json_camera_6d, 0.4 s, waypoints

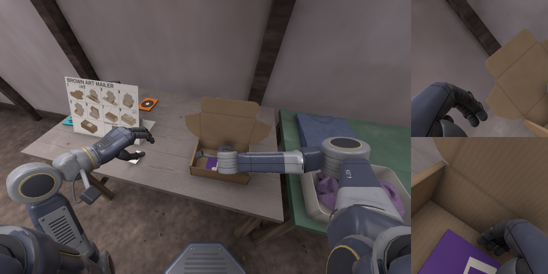R 73 117 708, -4 61 79, 21 -77 60, 96, tips 18 -30 113, 22 97 126, 4 97 126, -12 95 122, -29 117 93. L -191 32 469, 33 20 92, -47 88 -2, 34, tips 14 -22 124, 23 -71 126, 7 -71 126, -10 -40 66, -22 -39 60. Base. Head 0 48. Camera 624, 0 -67 -75
{"right": {"position": [0.073, 0.117, 0.708], "rotation": [-0.978, -0.185, 0.097, 0.206, -0.770, 0.604], "gripper": 0.096, "thumb": [0.018, -0.030, 0.113], "index": [0.022, 0.097, 0.126], "middle": [0.004, 0.097, 0.126], "ring": [-0.012, 0.095, 0.122], "little": [-0.029, 0.117, 0.093]}, "left": {"position": [-0.191, 0.032, 0.469], "rotation": [0.821, 0.422, -0.385, -0.466, 0.885, -0.023], "gripper": 0.034, "thumb": [0.014, -0.022, 0.124], "index": [0.023, -0.071, 0.126], "middle": [0.007, -0.071, 0.126], "ring": [-0.010, -0.040, 0.066], "little": [-0.022, -0.039, 0.060]}, "base": [0.000, 0.000, 0.000], "head": [0.000, 0.839]}

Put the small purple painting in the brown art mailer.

{"right": {"position": [0.073, 0.077, 0.661], "rotation": [-0.978, -0.185, 0.097, 0.205, -0.770, 0.604], "gripper": 0.096, "thumb": [0.015, -0.019, 0.119], "index": [0.021, 0.109, 0.122], "middle": [0.004, 0.111, 0.123], "ring": [-0.013, 0.111, 0.120], "little": [-0.028, 0.108, 0.099]}, "left": {"position": [-0.191, 0.032, 0.469], "rotation": [0.821, 0.423, -0.384, -0.466, 0.884, -0.022], "gripper": 0.033, "thumb": [0.015, -0.022, 0.124], "index": [0.023, -0.071, 0.126], "middle": [0.007, -0.071, 0.126], "ring": [-0.010, -0.041, 0.066], "little": [-0.021, -0.039, 0.060]}, "base": [0.000, 0.000, 0.000], "head": [-0.002, 0.838]}
